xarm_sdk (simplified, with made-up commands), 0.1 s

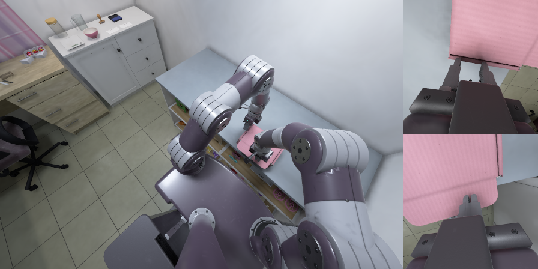R 348 -24 89, 14 -21 -97, -1 -98 21, 4. L 479 135 79, 0 -7 -100, -100 -3 0, 40. Base. Camera -15 44 790, 32 31 -89, 70 -71 0
right.set_servo_cartesian([348.3, -24.2, 88.5, 167.8, -7.9, 1.3])
right.set_gripper_position(33)
left.set_servo_cartesian([478.7, 134.7, 79.5, 180.0, -3.8, -88.2])
left.set_gripper_position(364)
base.move(0.0, 0.0, 0.0)

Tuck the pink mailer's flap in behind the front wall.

right.set_servo_cartesian([342.0, -24.6, 73.1, 167.8, -7.6, 1.3])
right.set_gripper_position(62)
left.set_servo_cartesian([478.6, 134.8, 73.1, 179.9, -3.4, -88.3])
left.set_gripper_position(366)
